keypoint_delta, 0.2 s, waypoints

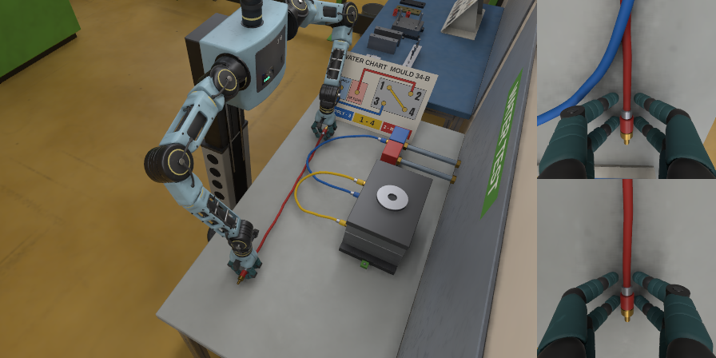R -91 1146 564, 0 100 0, 90 0 -44, 17, tips 18 -18 131, 19 16 131, -19 18 131, -19 -16 131. L 230 1146 1215, 0 100 0, -90 -1 44, 19, tips 18 17 131, 19 -18 131, -19 -17 131, -19 18 131. Base. Camera 1981, -1 77 64, 100 1 0

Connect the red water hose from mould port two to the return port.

R500500500507500496493500504t500504500i500495500m500498500r500502500 L500500501507500496494500502t500496500i500504500m500502500r500499500 B500500500
